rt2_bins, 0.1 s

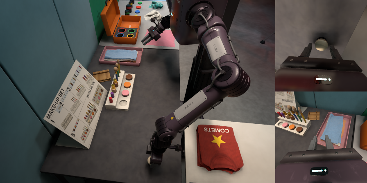R 258 -267 170, 81 14 -57, 17 -99 -1, 26. L 342 545 44, 14 -4 -99, 26 96 0, 62. Base. Camera 442 918 963, -7 -67 -74, -99 14 -3

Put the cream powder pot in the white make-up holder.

0 128 128 128 128 128 128 194 128 128 125 128 128 128 111 128 128 128
